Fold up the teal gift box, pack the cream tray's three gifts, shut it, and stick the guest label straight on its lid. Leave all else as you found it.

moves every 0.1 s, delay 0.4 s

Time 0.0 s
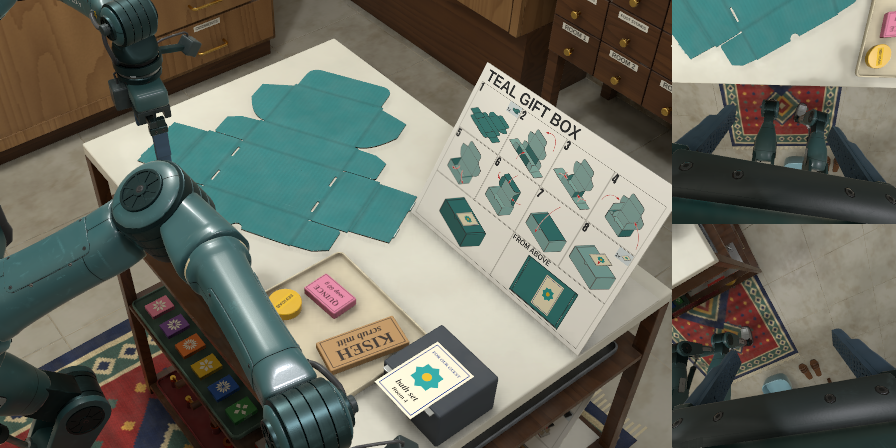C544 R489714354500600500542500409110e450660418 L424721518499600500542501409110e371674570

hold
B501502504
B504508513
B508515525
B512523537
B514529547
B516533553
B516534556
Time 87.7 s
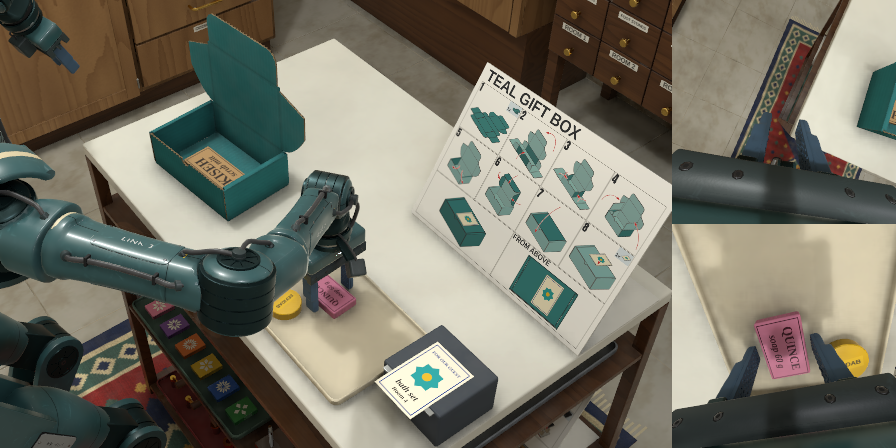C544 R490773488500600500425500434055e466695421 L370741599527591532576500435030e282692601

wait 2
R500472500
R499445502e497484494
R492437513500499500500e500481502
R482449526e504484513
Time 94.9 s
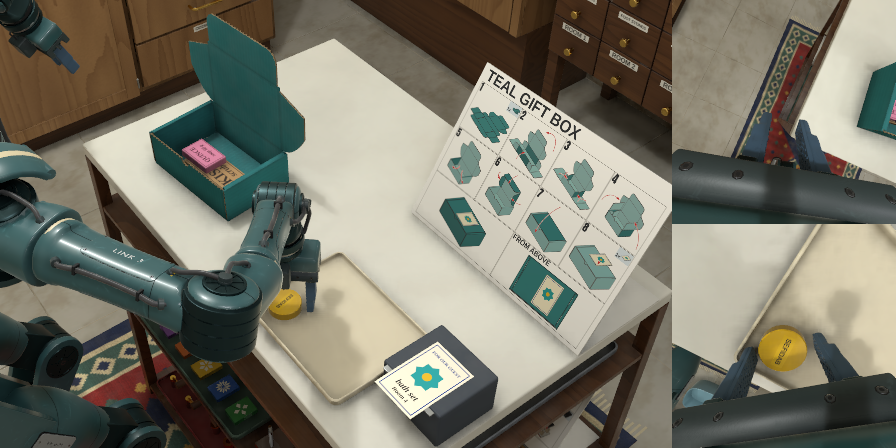C544 R473773483500600500600500491068e462695412 L370741599527591532576500435030e282692601

hold
hold
hold
hold
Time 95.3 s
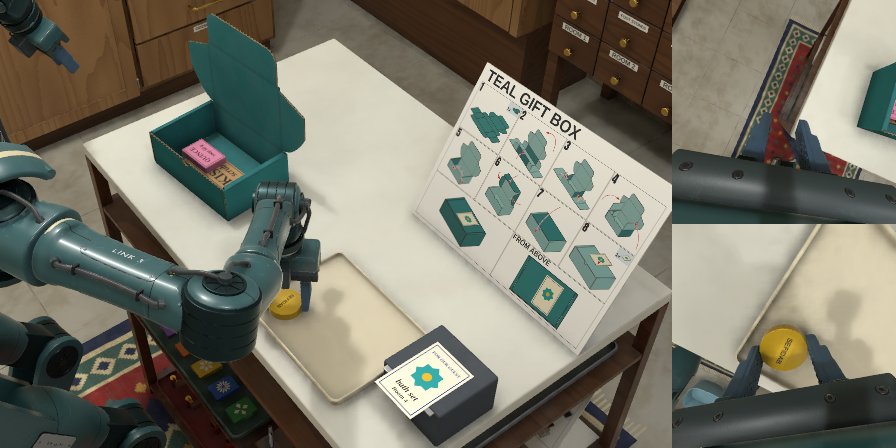C544 R473773483500600500600500491052e462695412 L370741599527591532576500435030e282692601

R500475500500502500500
R500451502500505500500
R496441510500509500500
R492449520500512500500
R486467537499513500500e515487533
R481486550499514500500e519485548
R479498557500515500500
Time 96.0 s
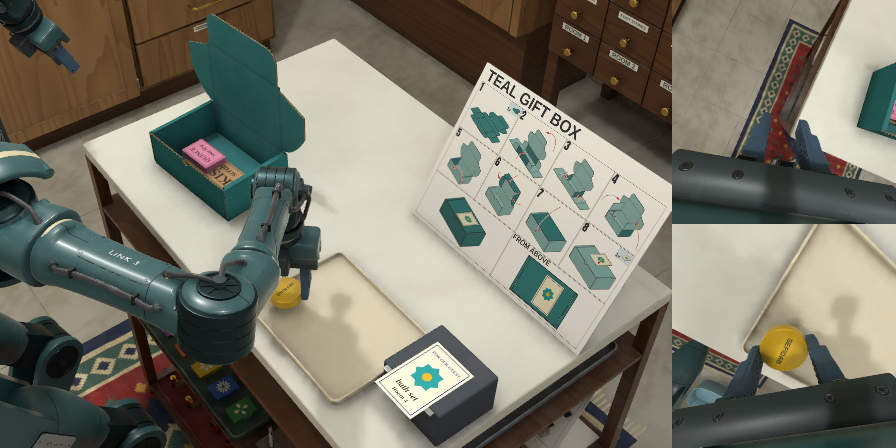C544 R473760484500600501599500486052e461692411 L370741599527591532576500435030e282692601

R479501557501515500500
R478502557501514501500
R478502558501514500500
R478502557500514500500
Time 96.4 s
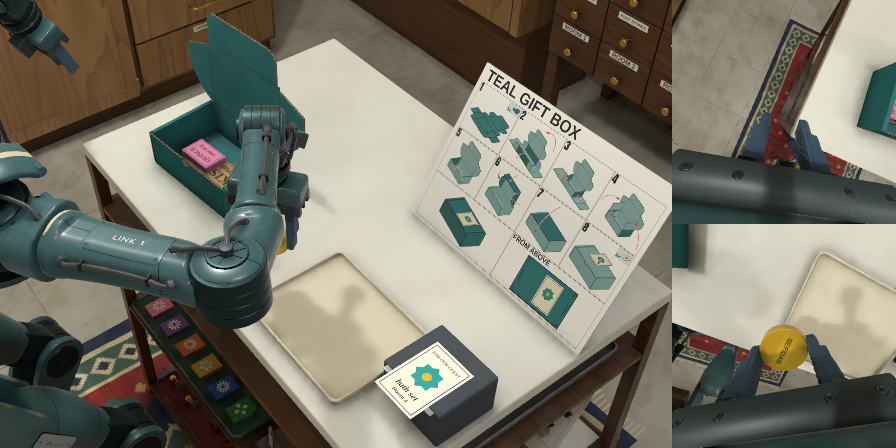C544 R467749501501600499594499467052e468687429 L370741599527591532576500435030e282693601

R478502558500514500500e494498561
R478502558501514500500e489497559
R479502556501514499500e485500556
R483502547501512500500e484502547
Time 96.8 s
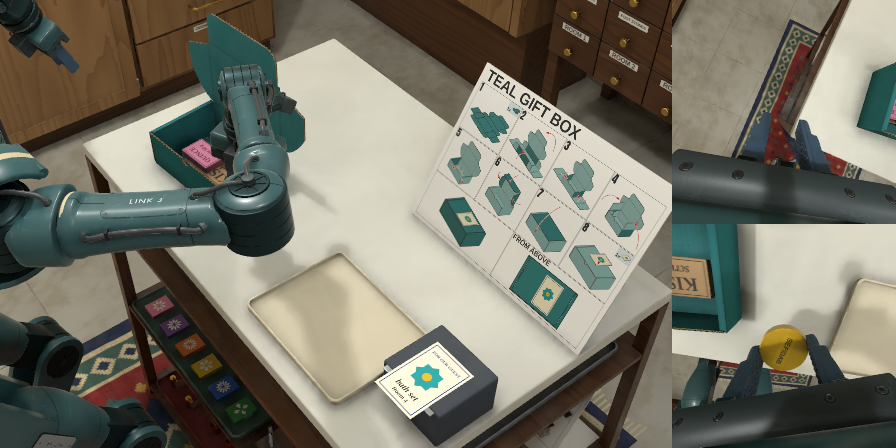C544 R457749525500600500585500447052e470686454 L370741599527591532576501435030e282692601

R487501535501509500500
R494501519
hold
hold
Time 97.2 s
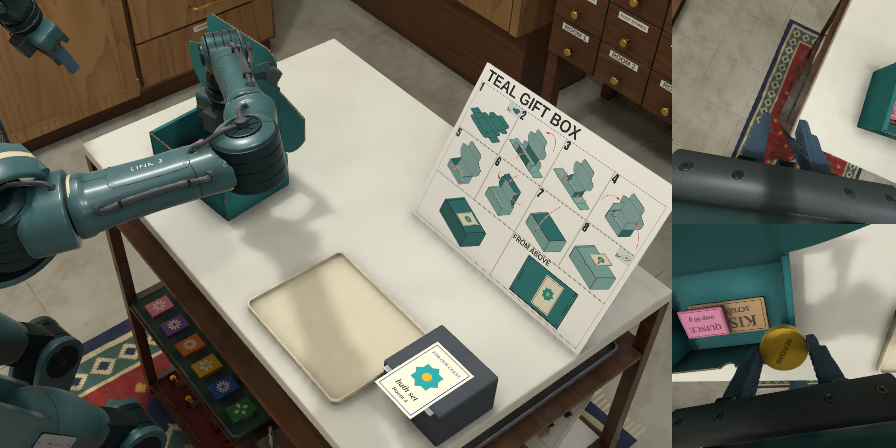C544 R448750549500600499573499431052e464686478 L370741599527591532576500435030e282692601

R500500499500500500500
R500500500
R500502500
R502516502
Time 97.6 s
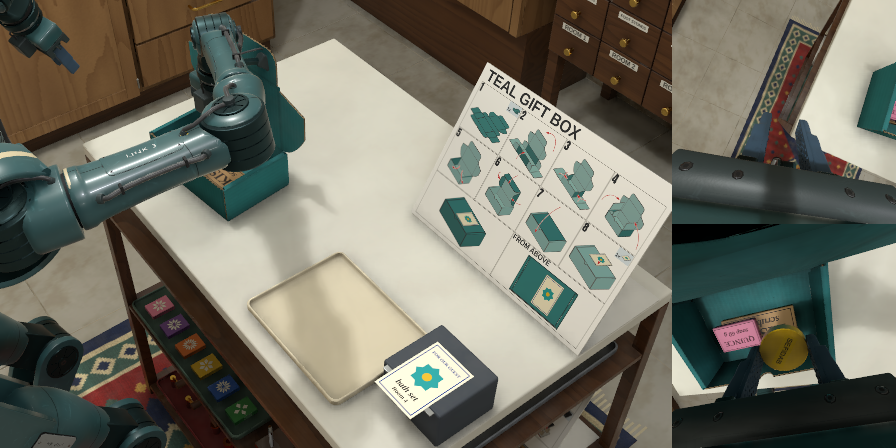C544 R446750556500600500569500427052e462686482 L370741599527591532576500435030e282692601

R503531503
R503538502
R501537501
R500528500
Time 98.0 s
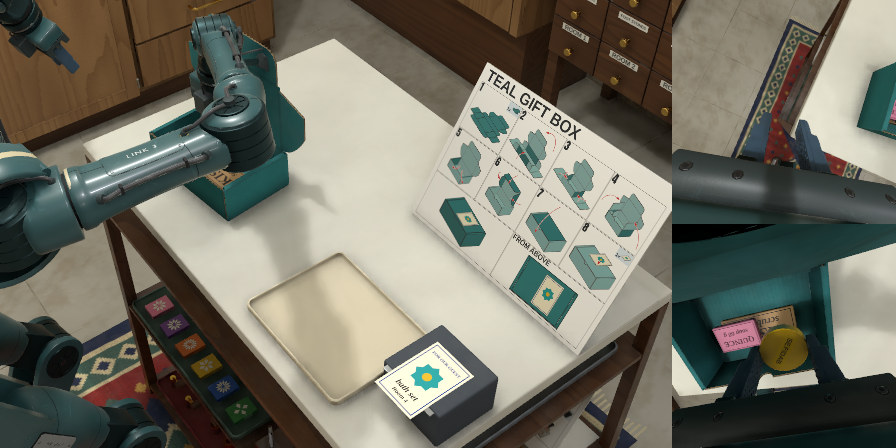C544 R446753556500600500569500427052e462688483 L370741599527591532576500435030e282692601

R500518500
R500508500e499500502
R500503500500500500512
hold
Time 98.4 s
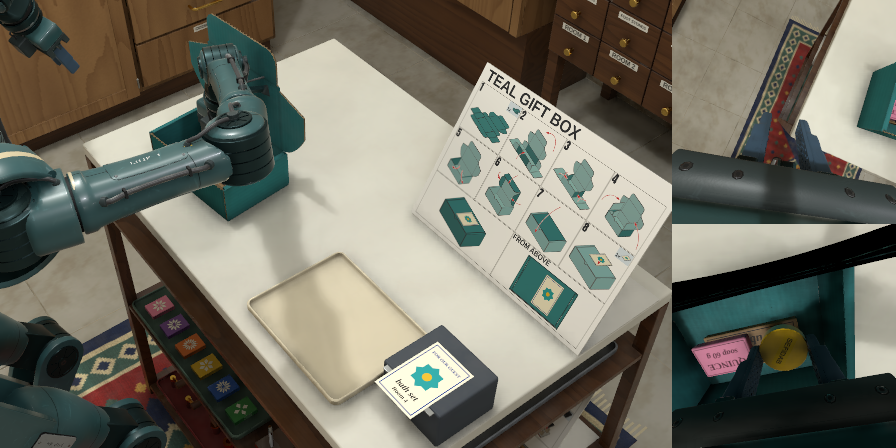C544 R446768556500600500569500427052e461696484 L370741599527591532576500435030e282692601

hold
hold
hold
hold
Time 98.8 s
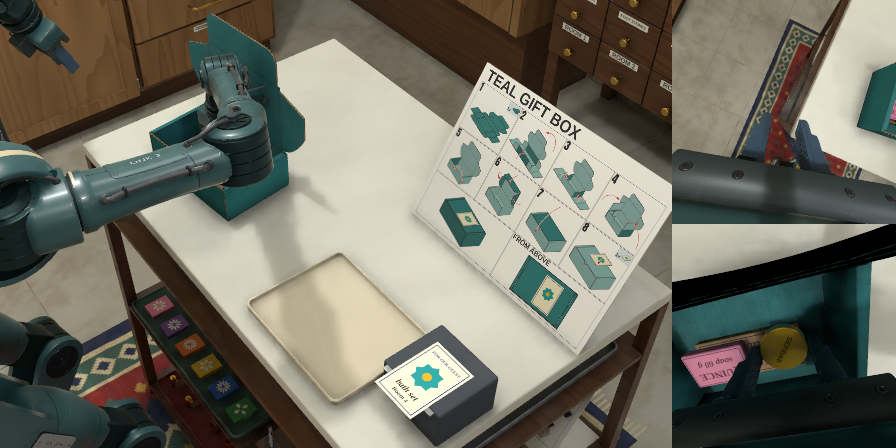C544 R446770556500600500569500427064e461696485 L370741599527591532576500435030e282692601

R500473500 L506480500501517499500
R499446501 L515462501503534499500
R496433502501500499500 L527461502504541499500
R494435502502500498500e498465497 L539471503505541499500
R492437504502500498500 L547482505505541499500
R488436505502501497460 L550487505505542498500
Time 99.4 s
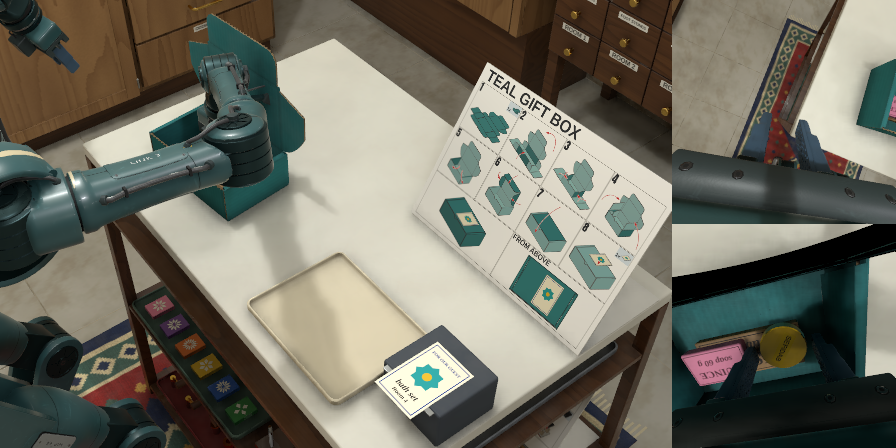C544 R447763557500600500569500427064e462691484 L372735600533590528564501423030e280690600

R485437506503501497460 L551490505504542498500e543497511
R486438507503500497460 L551492504504541498500e547496509
R493440512503500497460 L551492504505541498500e552496506
R502445519503500497460e480473514 L549493504505540498500
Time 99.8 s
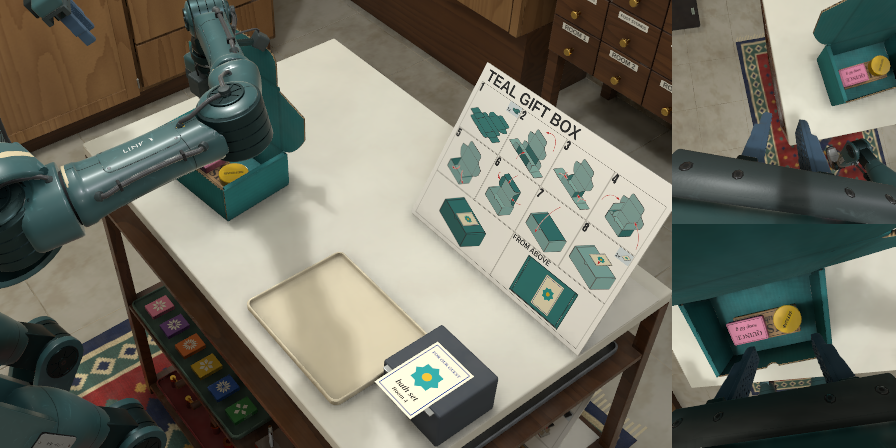C544 R443735558503600503568500427064e460677483 L388724601546588510509506401030e292689604

R519463531502500497467 L542494504504534498500
R534482539501500498500 L532496503503525499500
R536498536 L517499502502514499500
R530502528501500499500
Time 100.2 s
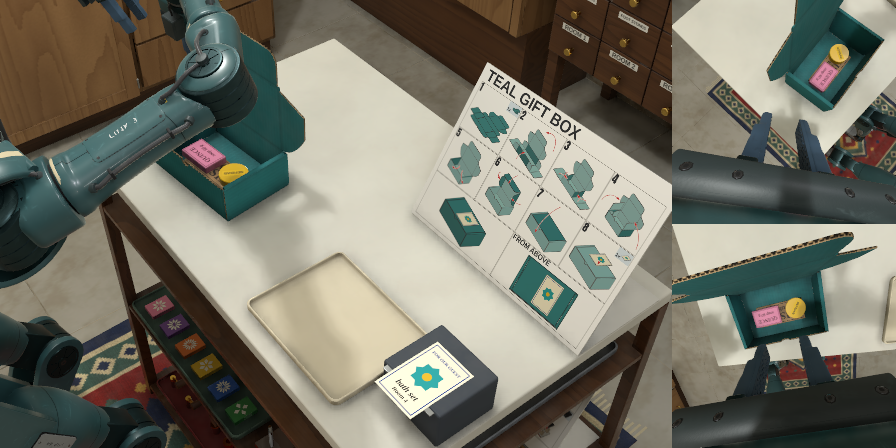C544 R439709562508599508568500427028e453665487 L410721603547587486452512413030e314687607

R517503515
L500499500
hold
hold
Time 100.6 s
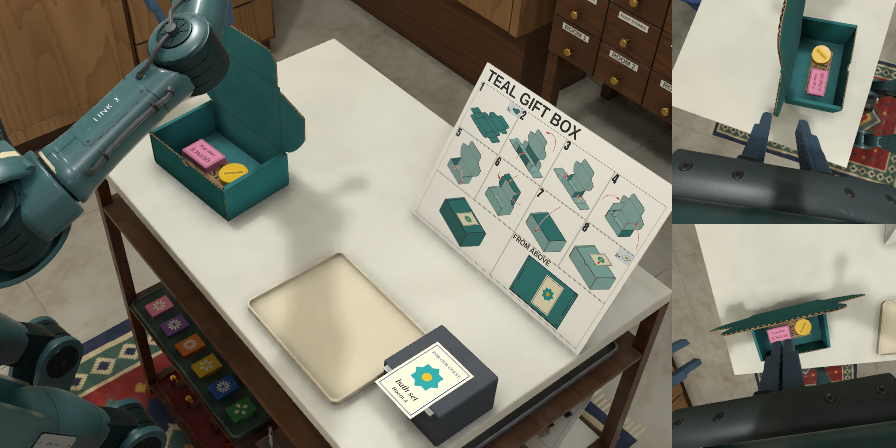C544 R451701576509599509568500427000e444666499 L421719604542587474428515433030e326687606

hold
hold
R498510498
R496518496
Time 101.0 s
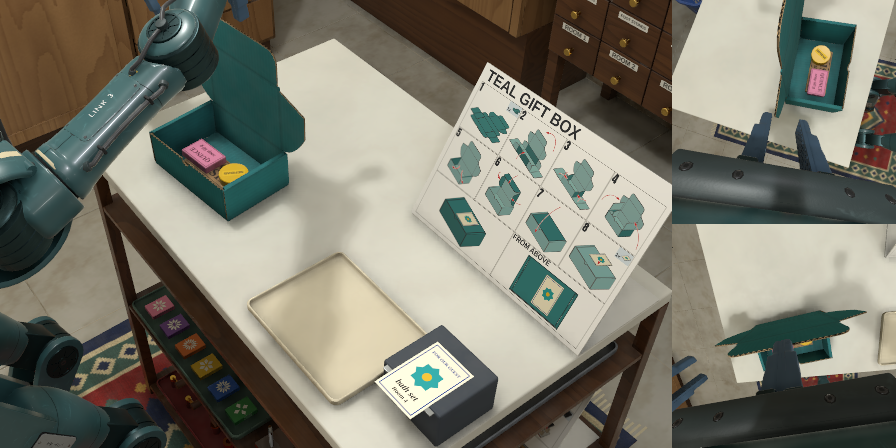C544 R454702578510599509568500427000e443666500 L421719604542587475428516433030e326687606

R496517496
R496511496
R492505493e506497492
R488504489
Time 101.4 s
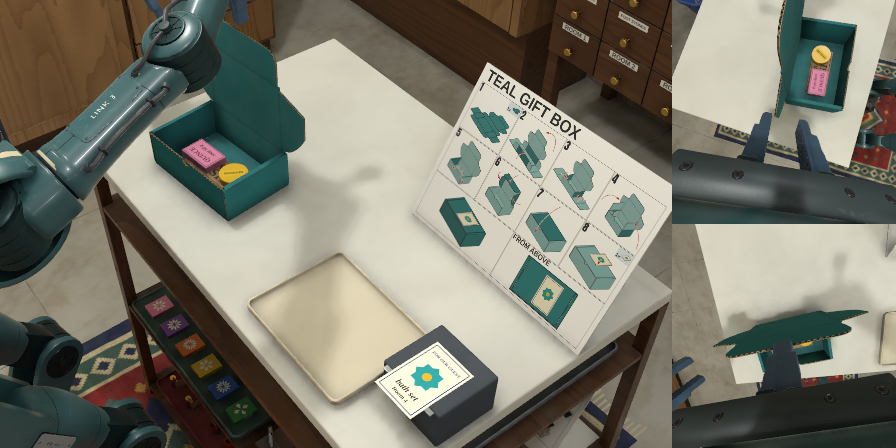C544 R453706578510599510568500427000e445668499 L421719604542587475428516432030e325687606

R484507485500499500500
R482510483501499499500
R481514482502499497500
R481519483503500496500
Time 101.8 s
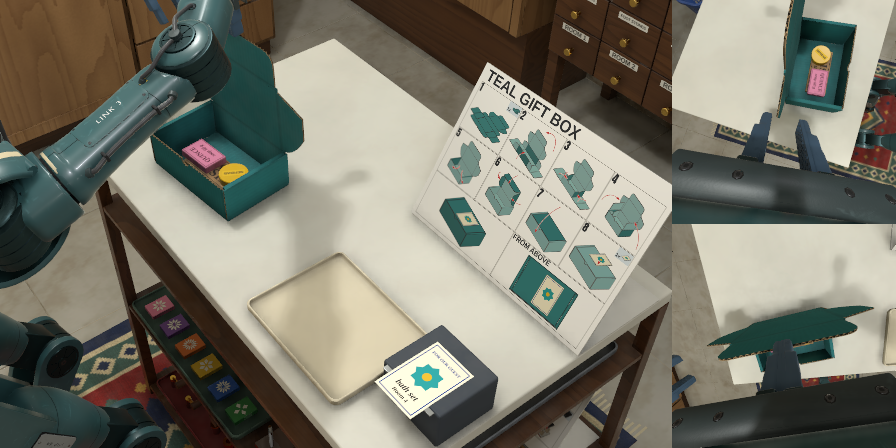C544 R450708574511599510568500427000e448667495 L421719604542587475428516432030e326687606

R484524485504500495500
R487529488505500494500e510503486
R491531491505500494500e508504490
R492527493506500494500e506504492 L500501501
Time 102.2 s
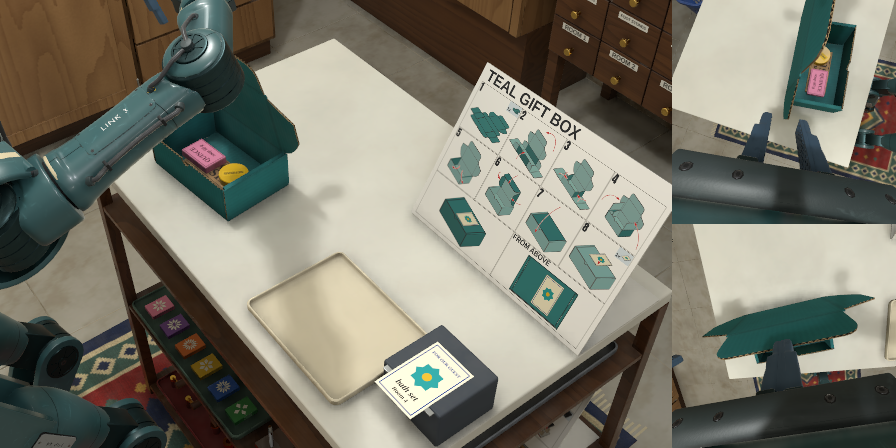C544 R442710567515598515568500427000e454666487 L421719604542587475428516432030e326687606

R494525495506500494500
R497524498506500494500
R502522502506500493500
R506520506506500493500
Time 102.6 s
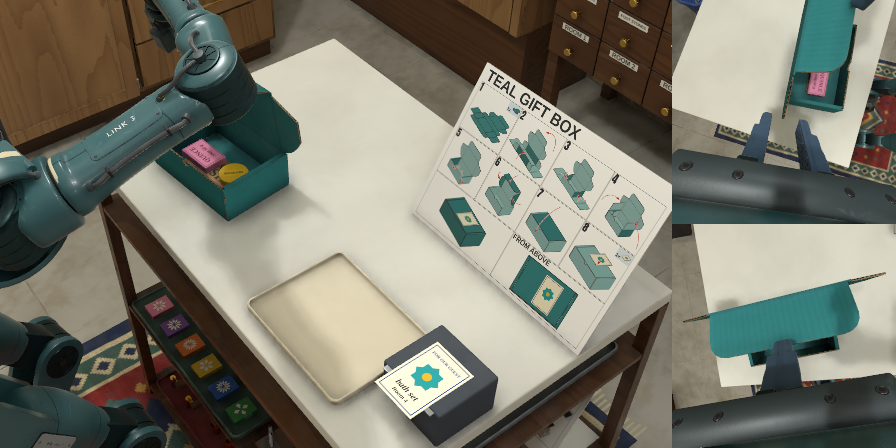C544 R437720563524594523568500427000e457668482 L421719604542587475428516432030e325687606

R507517507505500494500
R506515506504500496500
R506512505503500497500
R505510504
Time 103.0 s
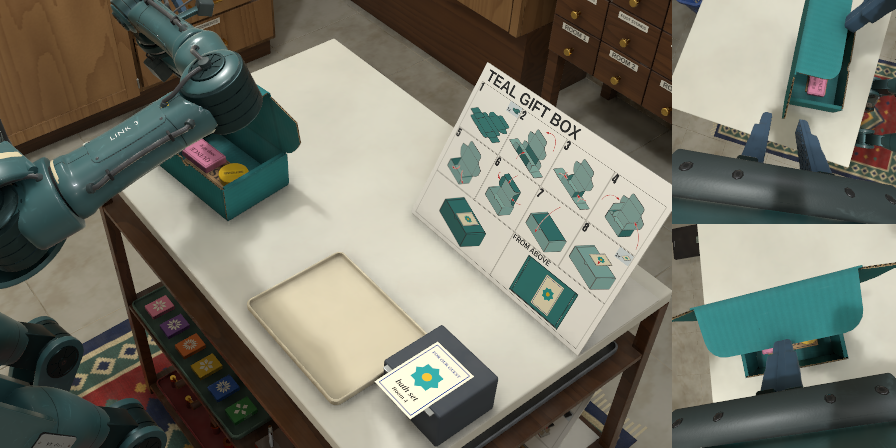C544 R438729563533589531568500427000e458670482 L421719604542587475428516432030e325687606

R503506503
hold
R501501501
hold
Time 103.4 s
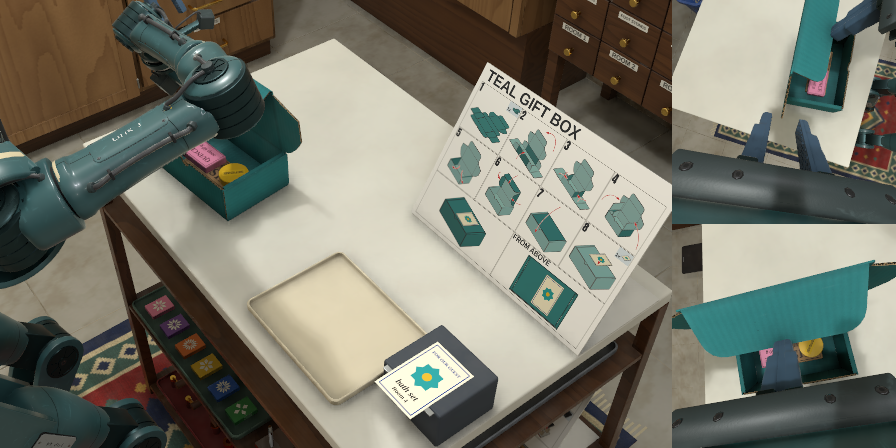C544 R440734565537586535568500427000e459673483 L421719604542587475428516432030e325687606

R500498497500500500500
R493485482e503488487
R490469465500497500500e506478471
R499459459499482498500
R513459463498466496530
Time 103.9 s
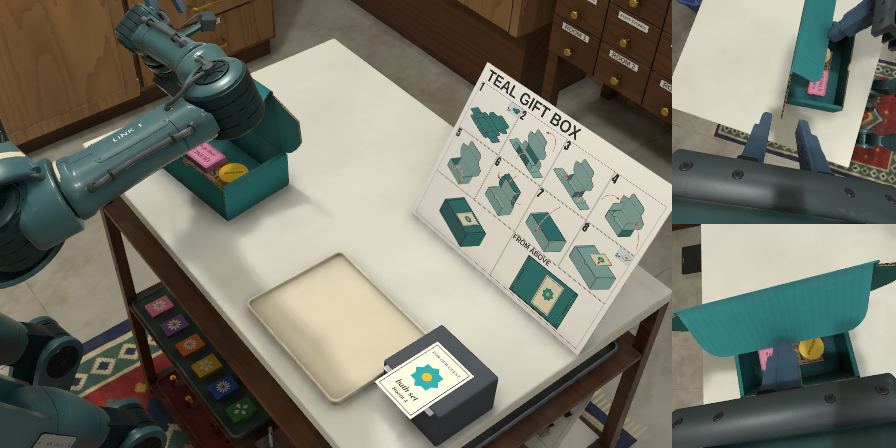C544 R440734565537586535568500427000e459673483 L421719604542587475428516432030e325687606

R526469469498460496500
R533481473498460496500
R537491477498461496500
R540497480499463496500
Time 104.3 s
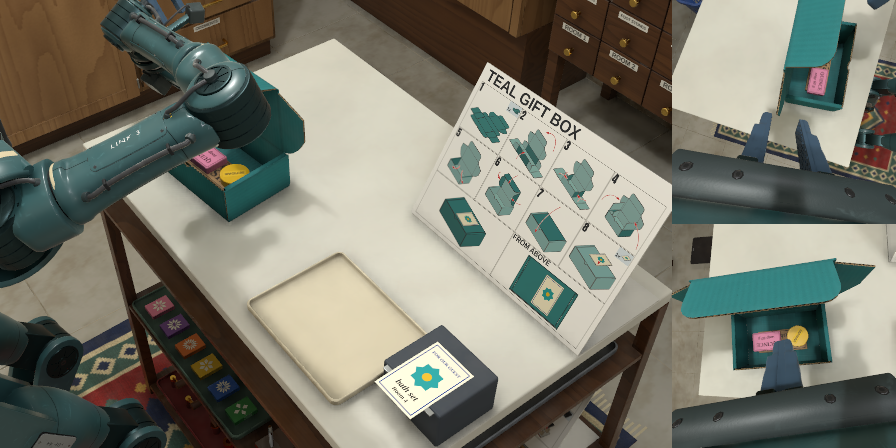C544 R440719550530585543584497446003e464667463 L421719604542587475428516432030e325687606

R542501482499463496500
R542504491499463495500
R543506501498462495500e505521509
R540508509498463495500e506521525
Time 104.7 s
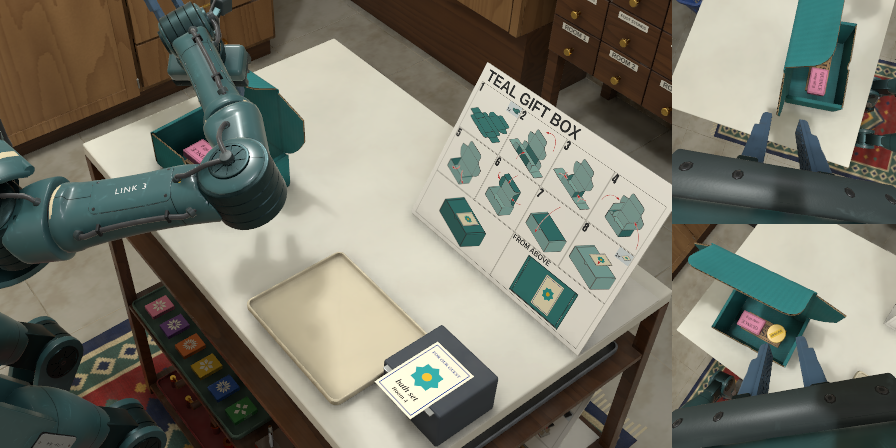C544 R455714540508585552600491500030e468676438 L421719604542587475428516432030e325687606

R531510515499468496500
R520507516500477497500
R509503510500489498500
hold
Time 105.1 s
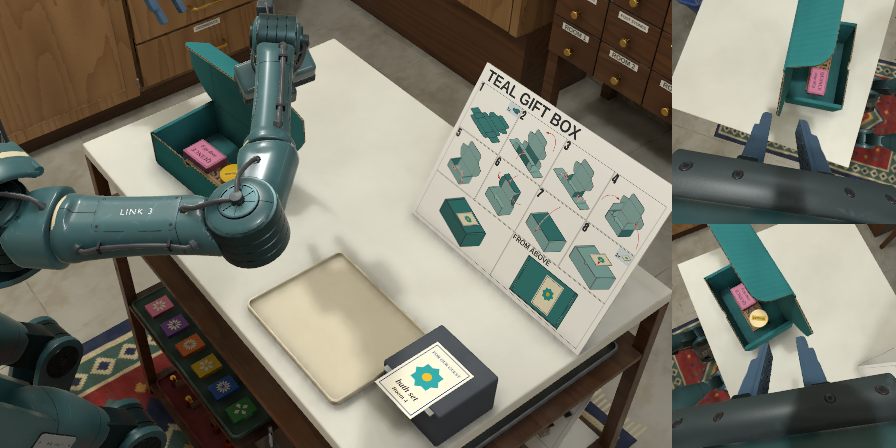C544 R473716539485586548585486551030e469685440 L421719604542587475428516432030e325687606

hold
hold
R498516505 L509517496
R496531511500501499500 L517534492
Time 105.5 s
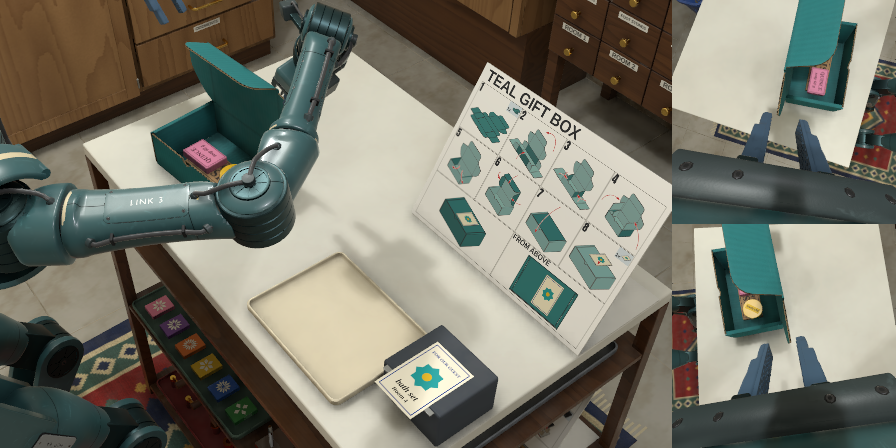C544 R478718543477587544572485568030e470686448 L421719604542587475428516432030e325688606

R496537515 L519539492
R495530516500500500470 L517531494501500500470
R494524513 L512524494
R496518509 L509518495500500500500
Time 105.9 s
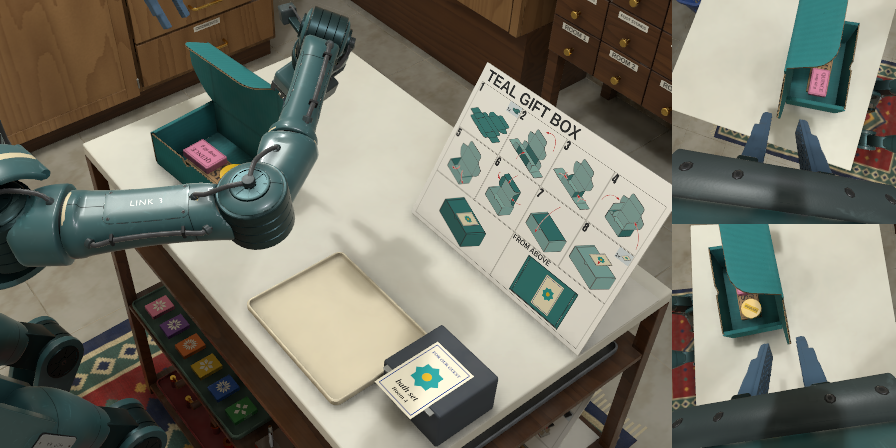C544 R477724545478587544572484567030e470689449 L424726602542587475428515433030e328691606

R497510504 L504510496
R497503499 L500504497
R496501497500502500500 L496501496500498500500
R495501496500505500500 L495500496500495499500
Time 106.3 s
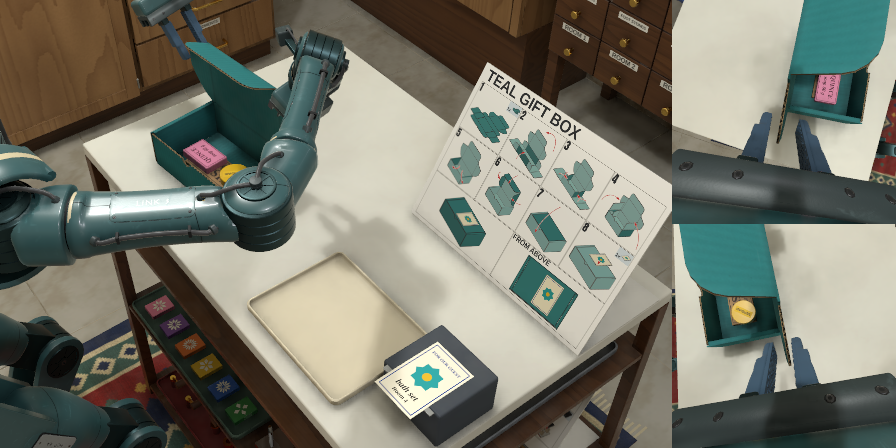C544 R475735551478587544572484567011e470694454 L430737600542587475428516433030e333696605

R493501495501510501500e501496485 L494500494499490499500e485495504
R492502493502516502500 L493501493498484498500
R491502494503525503500 L493501491497475497500
R490503495503532503500 L494502491496468496500
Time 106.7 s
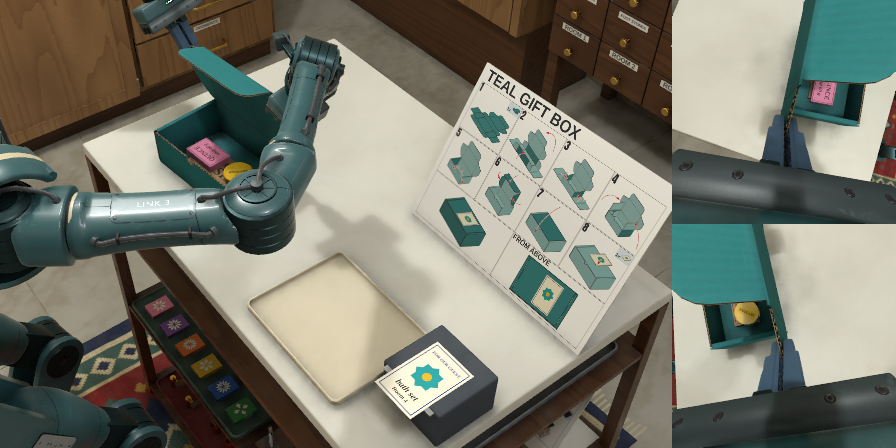C544 R474736550480587545575484565002e470694452 L429738598543587477430516430003e331696605

R488503495504535504500 L496502489496464496500
R486503496505537504500e499498493 L496503487496462495500e494502501
R485503498505539503500 L497503486496461494500
R486503501505539504500 L500503486496461494500
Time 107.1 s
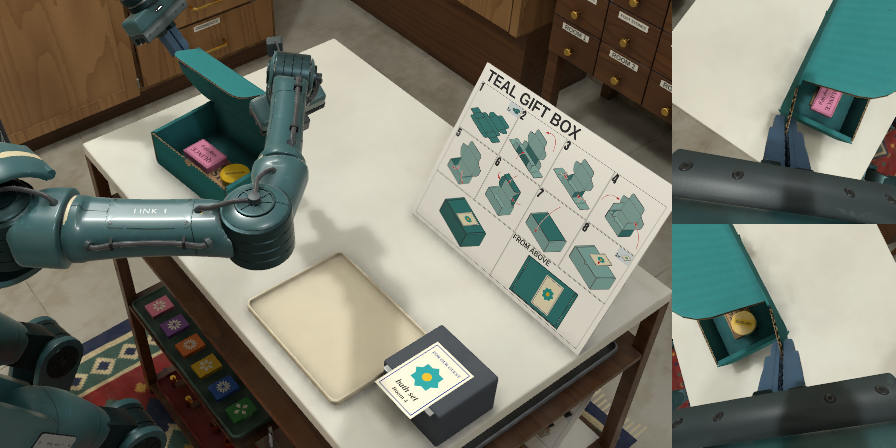C544 R470737548494584554592484535002e470692443 L426739595553584490458515411002e323695607

R487503503506540504500 L502503486495461494500
R487503505506540504500 L504504486495461493500
R487503506507536503500e499525538 L505504487496463493500e537515490
R489504506507531502500e497526537 L505504488497468492500e536516488
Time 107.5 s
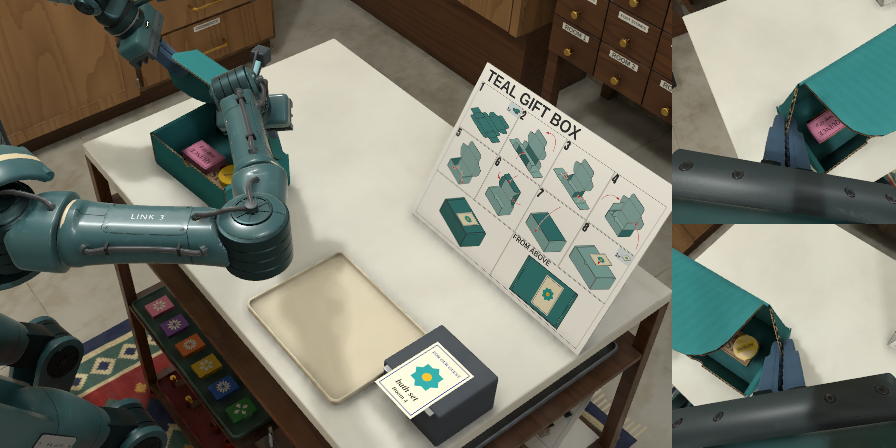C544 R464737547521579557597489479002e470692442 L425739589558580517514511402002e323696607

R490505504508524500500 L503506489500476491500e527513490
R490507501509517496500 L500507489503484490500e519510492
R490510498511509492500 L497511490507491488500
R490513495512503488500 L494514490511497486500
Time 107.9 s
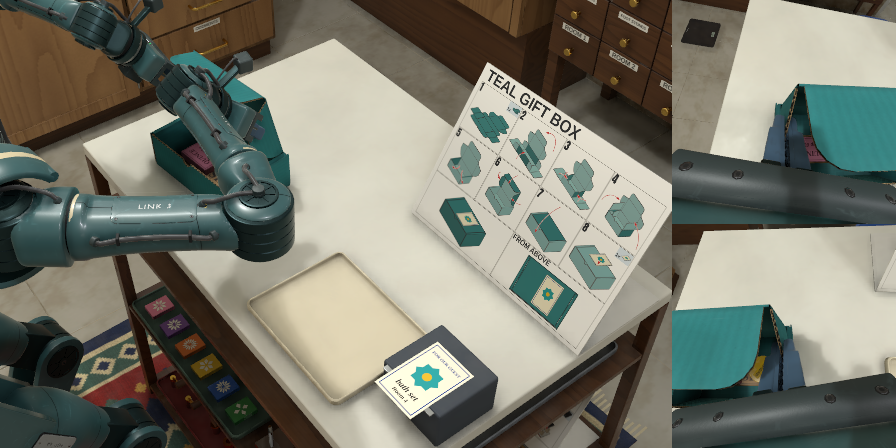C544 R459738548547575548573499431002e470699456 L426740584550575543564502423002e337700603

R490516493513498484500 L492517491515501485500
R490518492513496481500 L491519491517503485500
R492519493512496481500e495521499 L492521492518504486500
R494518494510496482500e495518501 L493520493517504488500
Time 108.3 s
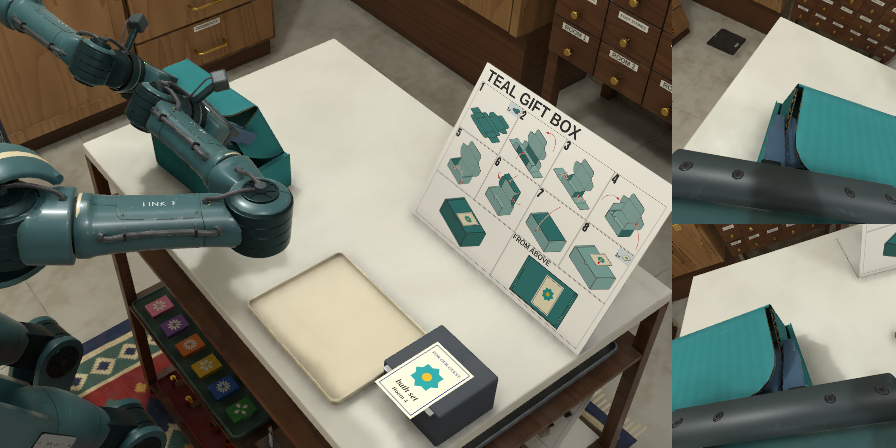C544 R456742547563559551560505420002e469706460 L425743581556559559575495434002e341706601

R495516496507496487500e496514501 L495519495513503492500
R496514498502497492500 L497517496507502497500
R497509500 L498513498502502501500
R497507501497499501516 L499510498499501503516
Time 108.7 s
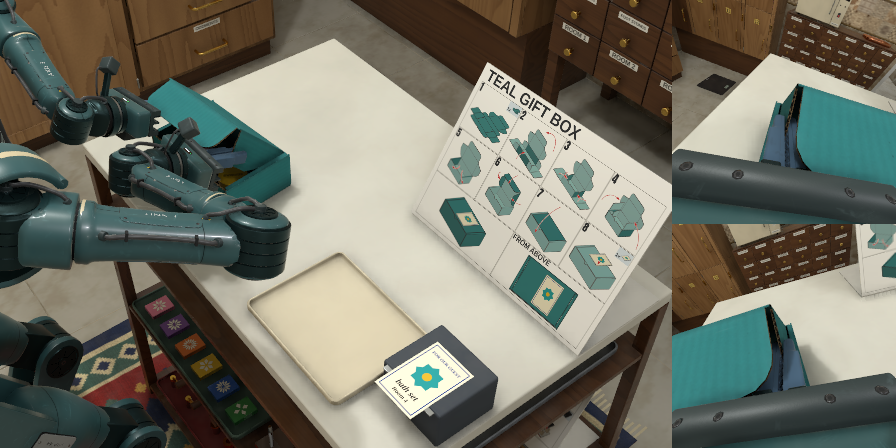C544 R453749544572528563565504424002e467715459 L421750578569528567571496429002e340715599

R498505501 L499509498498501504500
hold
hold
R501500500499500500500
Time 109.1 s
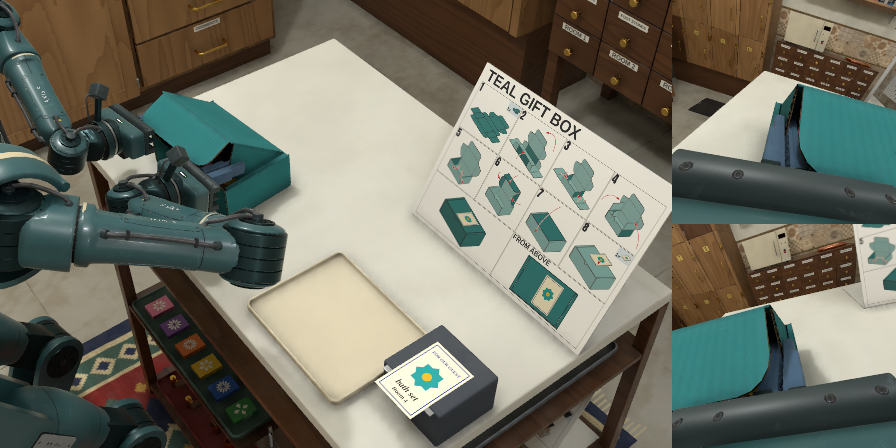C544 R452752543573518566567503426005e466718459 L421752577571517568569497428002e340718598

hold
hold
hold
hold
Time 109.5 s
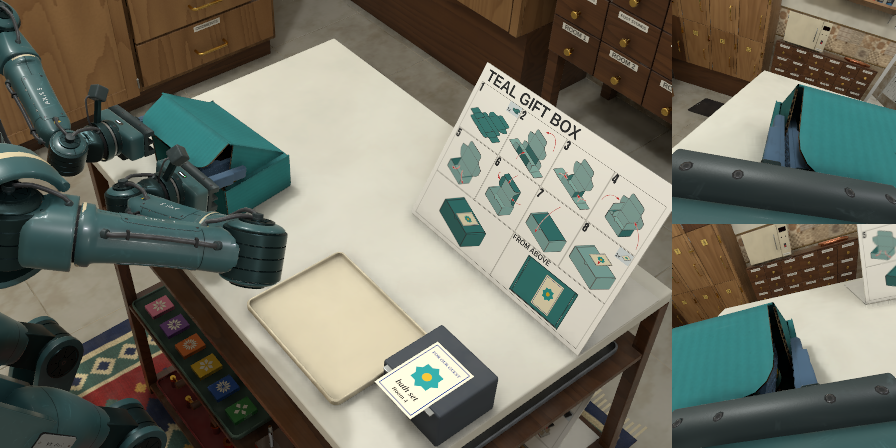C544 R452753543572521566567502426018e466718459 L420754577572518567569498427008e340719598

hold
R494497492496500503500 L491497493497500504500e499495502
R491494483491499505500 L481493489494501509500e493489506
R499491476479492500500 L473486500497509517500e471470518
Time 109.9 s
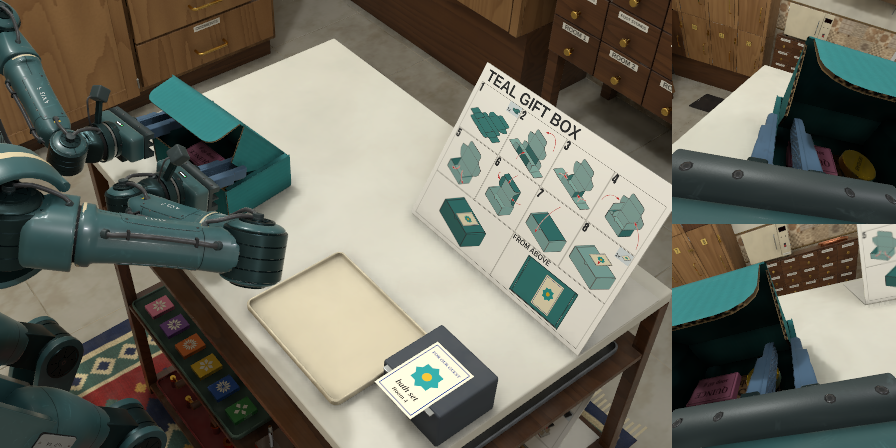C544 R452753543572521566567502426018e466718459 L420754577571521567569498427018e340718598

R512493474468485493482 L470482517501519524530e444447526
R522495476462480489500 L474474523503525529500
R527497481461480489500 L482467520503526530500
R529500489463481490500 L493463513503525528500
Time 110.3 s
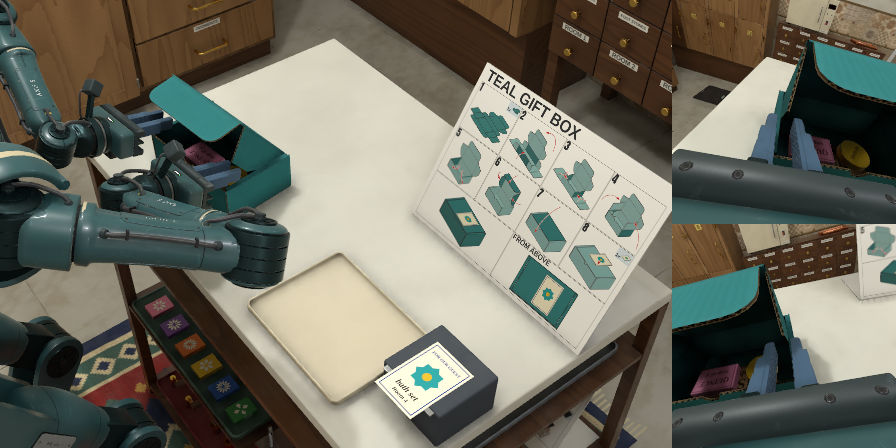C544 R450750537569533565570492429018e468713454 L414751575571533562565504424018e335712602

R528502497467483491500 L501463509503523526500
R527503503468484491500e499470507 L508465505503522525500
R527503506468483490500e499470519 L513466501502522525500e509463492
R526504510467482490500 L517469496502523526500e527470491
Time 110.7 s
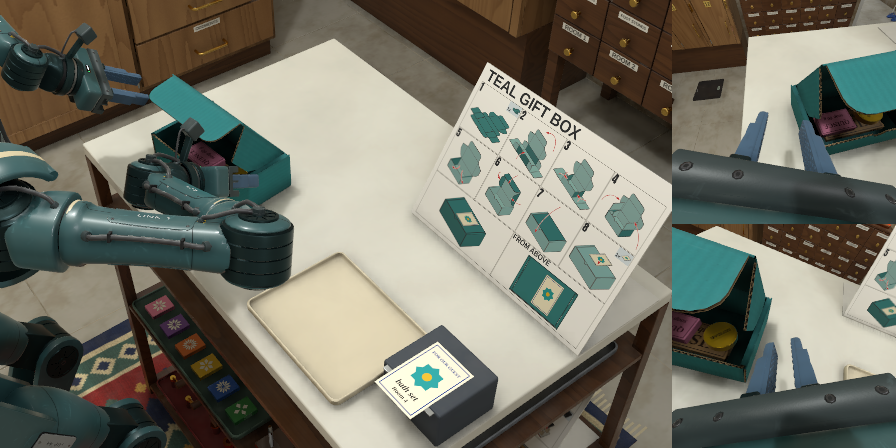C544 R461749529558557558581451468018e470694439 L406738583570560538527527408048e310685607

R525504516464482490500 L525476489503525528500
R524504522464481492500 L533484481504527530500
R519504527472481504500 L537492476503528531500
R514503529483483518500 L537498474503526529500
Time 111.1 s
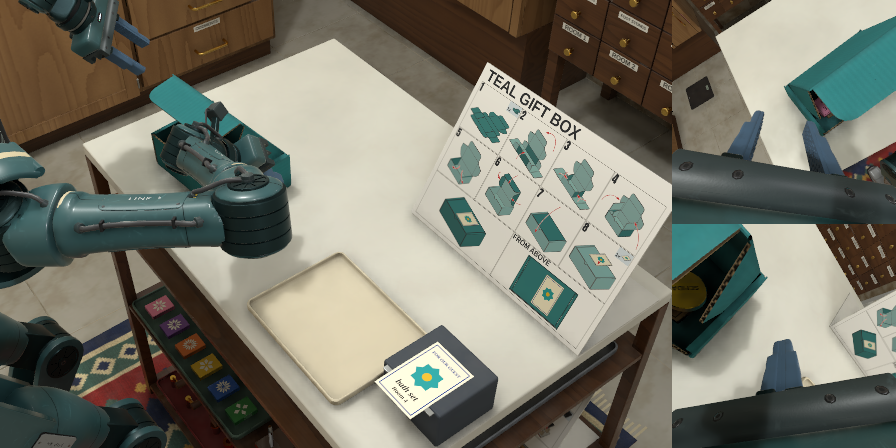C544 R472750531555573541574435515000e469682445 L411724584554582521485534407048e313669603

R510501529492486529500 L537502472502519520500
R509501528497489535500 L537504473501511512500
R507501526500492534500 L533506477501505506500e541504471
R505501521500493528500 L527506480
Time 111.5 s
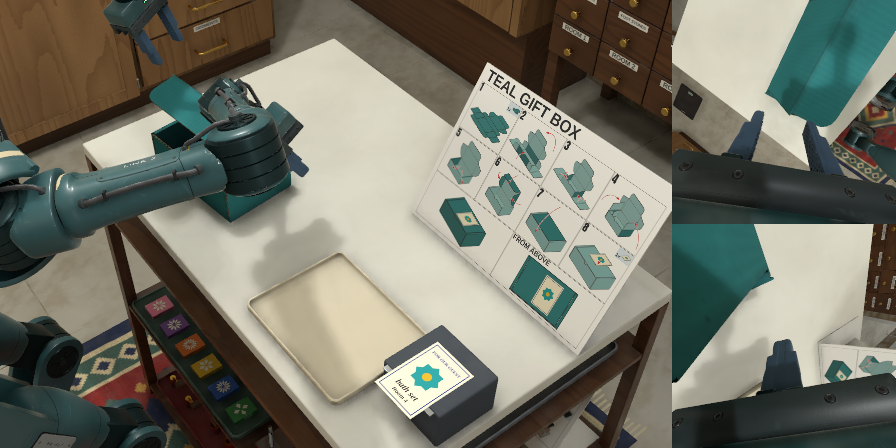C544 R480752542543588522567453558000e467676461 L426719576520597510439521424048e343662593

R503500513500495518500 L517504487
R501500506501498508500 L507502494500500499500
hold
L500500500
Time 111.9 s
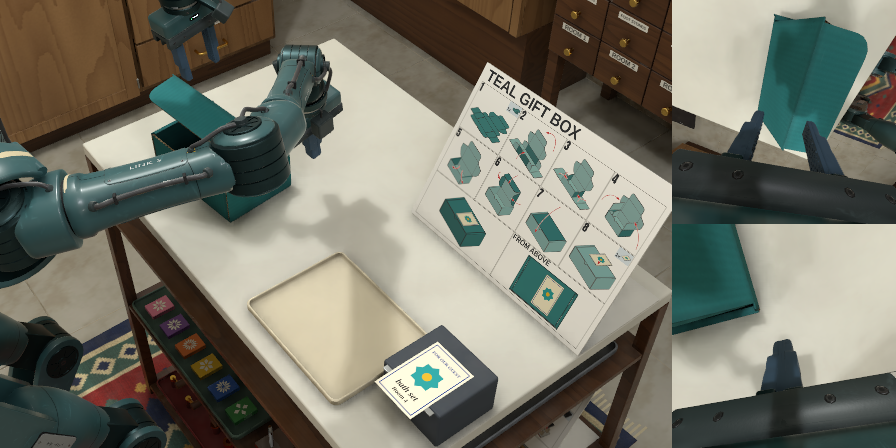C544 R483752553496598522572488568000e467685469 L440721565509599510429513431048e362664581

hold
hold
R487501518501500503500 L491519493500501500500
R473503537503500506500 L484536486
